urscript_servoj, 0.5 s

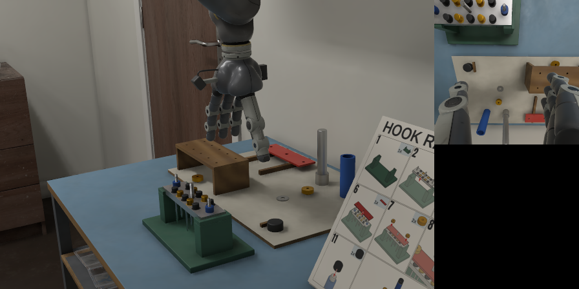R joints 34 43 33 92 -44 61 -91, 651 -110 154, 2 0 -100, 12 99 0, 152, tips 0 -93 176, 30 91 178, 0 91 178, -30 90 178. Torso joints 772. Base. Camera -24 -1138 540, 49 82 -31, 85 -53 -5
servoj([0.5939, 0.7513, 0.5773, 1.6072, -0.7747, 1.0685, -1.5857])
rq_move(0)
set_thumb([0.000, -0.093, 0.176])
set_index([0.030, 0.091, 0.178])
set_middle([0.000, 0.091, 0.178])
set_ring([-0.030, 0.090, 0.178])
set_torso([0.772])
set_base([0.000, 0.000, 0.0000])

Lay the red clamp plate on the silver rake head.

servoj([0.3371, 0.8847, 0.4469, 1.3215, -0.7269, 1.1718, -1.0531])
set_index([0.030, 0.090, 0.178])
set_ring([-0.030, 0.091, 0.178])
